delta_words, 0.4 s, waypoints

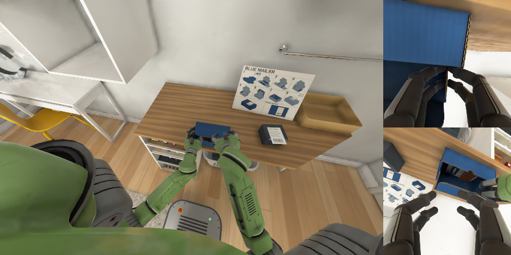R 142 528 328, 12 64 76, -96 27 -7, 40, tips 19 -28 146, 18 28 147, -18 28 146, -18 -28 146. L 6 626 438, 16 18 97, -99 9 15, 0, tips 18 6 146, 18 -7 146, -18 -8 145, -18 5 145. Base. Camera 721, -3 80 59, 100 3 0

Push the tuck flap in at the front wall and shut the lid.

R left 15 up 5 away 25 tipnear 9 ccw 20 tipright 18 open 1t500500500i500500500m500500500r500500500 L left 1 down 1 away 1 tipaway 0 open 1t500479489i500530482m500527484r500473483 B500500500
